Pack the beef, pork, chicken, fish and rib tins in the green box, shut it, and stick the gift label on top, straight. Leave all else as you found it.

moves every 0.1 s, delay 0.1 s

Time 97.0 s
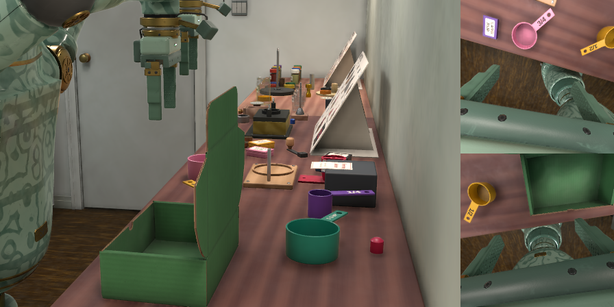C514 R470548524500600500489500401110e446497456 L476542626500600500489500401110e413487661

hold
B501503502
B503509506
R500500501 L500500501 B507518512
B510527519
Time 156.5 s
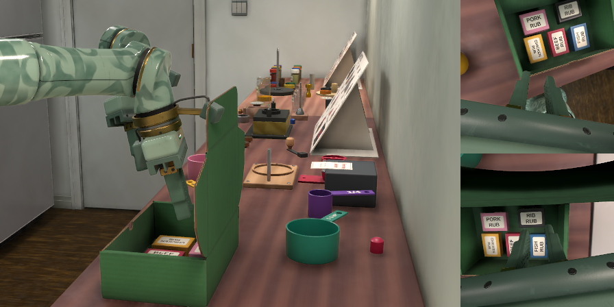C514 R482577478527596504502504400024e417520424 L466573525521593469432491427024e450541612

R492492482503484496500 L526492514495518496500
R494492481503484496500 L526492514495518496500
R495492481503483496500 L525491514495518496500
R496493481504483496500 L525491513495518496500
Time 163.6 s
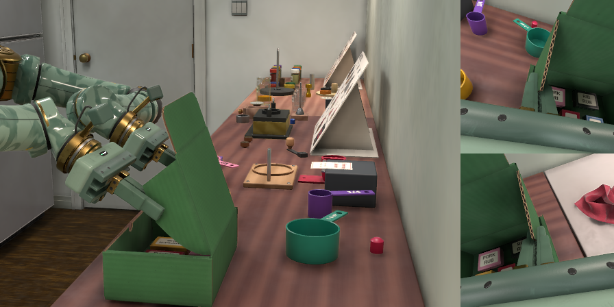C514 R474575470585547478473503404002e410536413 L484578522587547486485497401002e450562601

R492513502495498483500 L493514502497501483500
R493513501494498483500e499533502 L494515502498502484500e494511505
R494513501494498485500e495537501 L495514503499502485500e496508504
R496508501496499491500e495525500 L496510502500501491500e497505502
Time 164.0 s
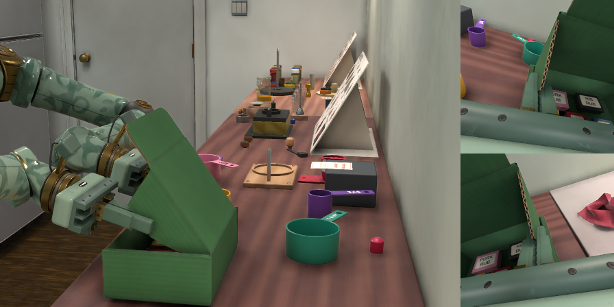C514 R471581470595521478476504403002e409550414 L482583523596520482483497402002e447567603

hold
R500501501 L499503501500500501500
hold
hold
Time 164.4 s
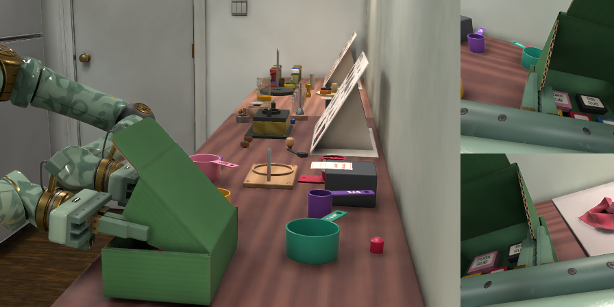C514 R471582470596515477477503403002e409553414 L481584523597514482482497402002e447568603

R500501500499500501512
hold
hold
hold
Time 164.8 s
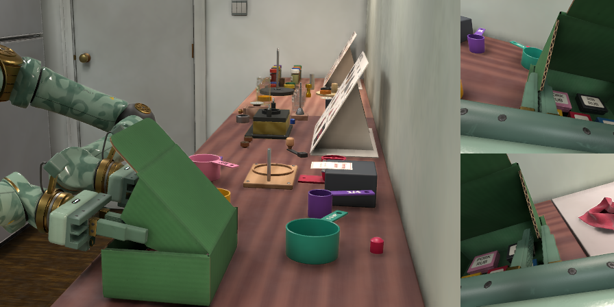C514 R471582470596515477477503403014e409553414 L481584523597514482482498402002e447568603

R498499501
R486497504
R474495507e490523497
R473495507e489526498 L500502501
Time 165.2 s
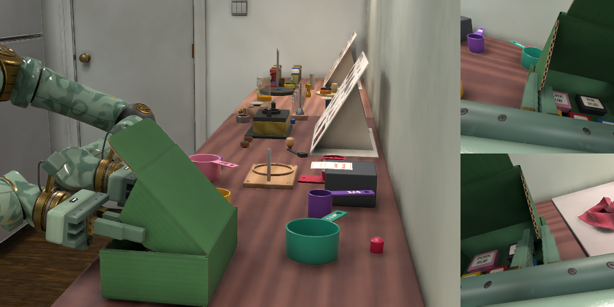C514 R466582471596515478477503403014e407558413 L481585523597514481481497402002e447568603

R479497503499499501500e489519497
R489503491497495505500e485494483
R499509479494491509500e481466470
R505508475493489512500e478453469
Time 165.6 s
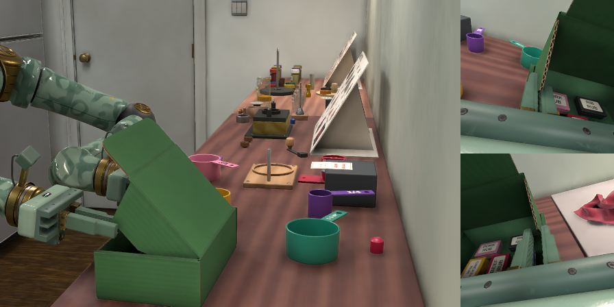C514 R459582469596520482482498402015e400555407 L481585523597514481481497402002e447568603

R508505475493489513500
R508499477492489514500
R507493478492491514500
R507486479492492512500
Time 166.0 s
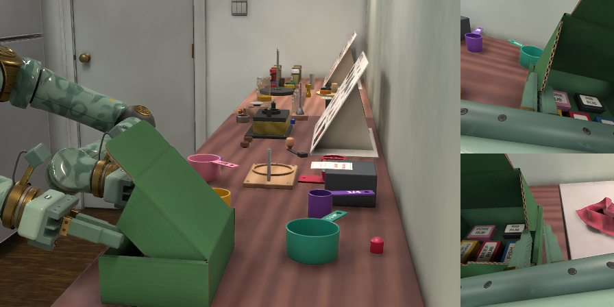C514 R462582464593536500506486401020e391537398 L480585521597515482482498402003e447569600

R507481480492492512500
R499501501501502499500 L499499500500500500500
R496508502504508493510
R497504499502504496506 L500500502
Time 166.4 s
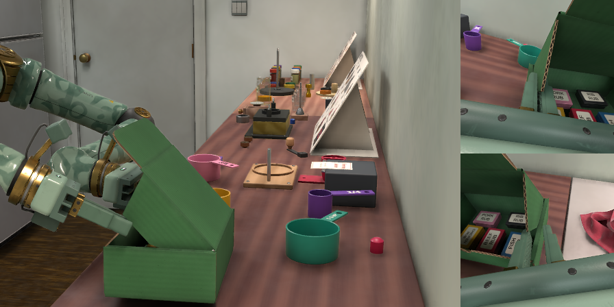C514 R463579464589545507517482403015e388532396 L480584520597515483483498401003e447571599

hold
R500499500500501499500
R500500498500501500500
R495502499498496503500
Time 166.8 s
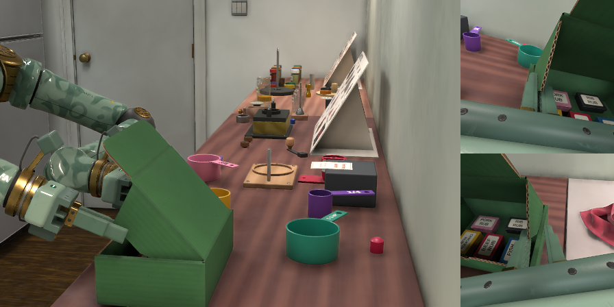C514 R463580464591541505513484402022e389535397 L479585520597515481481498402003e447570600

R489503499496490507500
R485503499495487508500
R485503499495486508497
R489502499496491506500
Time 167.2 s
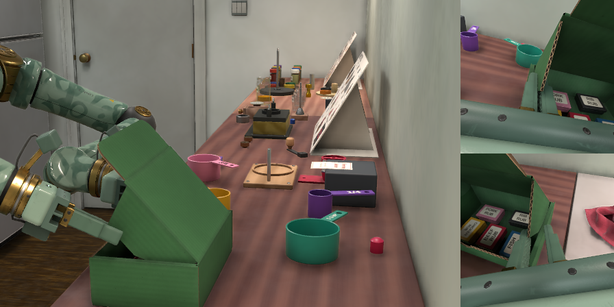C514 R460581464586548514527480406022e384531394 L479585519597515479479498402003e447569600

hold
hold
hold
hold
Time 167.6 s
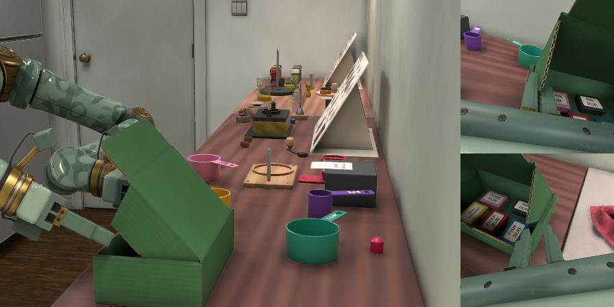C514 R457582464582553519535479409019e380529393 L479584520597515481481498402002e447570600

hold
hold
hold
R501500501
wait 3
R496500487499498501500
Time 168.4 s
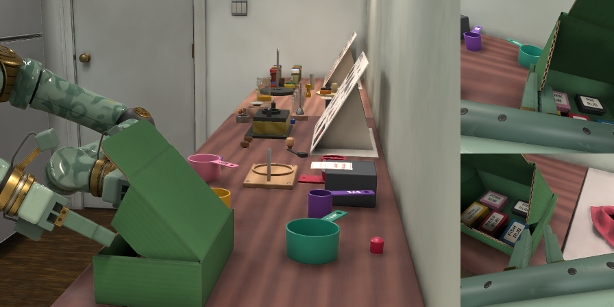C514 R457582464582553519535479409019e380529393 L479584520597515481481498402002e447570600

R493500474498496503500
R494496474496493506500e464501490
R498492481495491509500e475498494
R503488488494489510500e491491499
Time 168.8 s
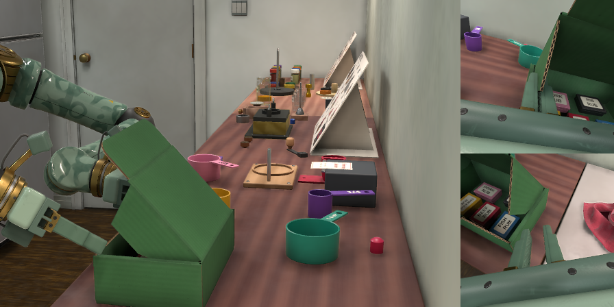C514 R455581456579558522541477412019e369530389 L480585520597515482482498402002e447570600

R506485493492488511500e503486502
R507483497492487512500
R507482499492487512500
R509480500492488512500 L500500501
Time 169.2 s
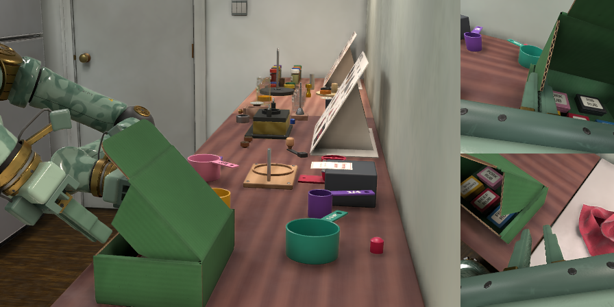C514 R458575452564572528560477423019e368524390 L480584520597515482482498402002e446569600

R511478501492488512500
R511477502492488512500
R512476504492488512500
R513476507491489512500
